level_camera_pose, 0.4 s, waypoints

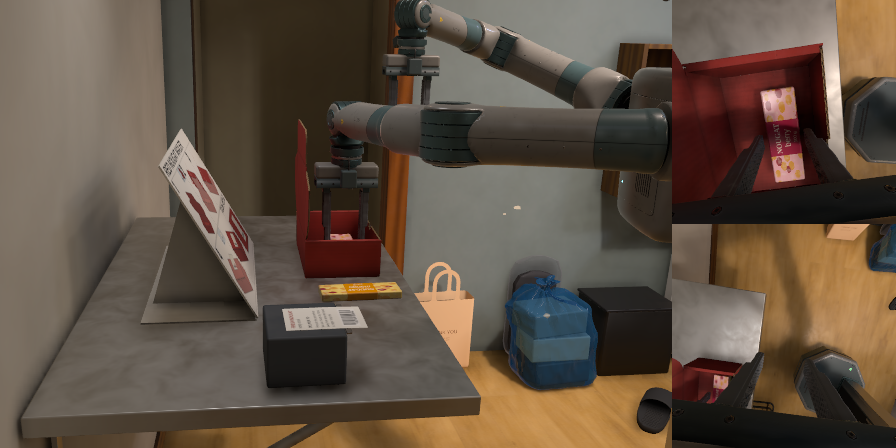R 180 209 1642, 0 100 0, 99 0 14, 62. L 27 425 1384, 0 100 0, 99 0 14, 62. Base. Camera 468, 1 27 96, 100 -2 0
R545552661500600500599500514062 L507606596500600500599500514062 B500500500

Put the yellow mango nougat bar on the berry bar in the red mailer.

L512586594500600500597500522062
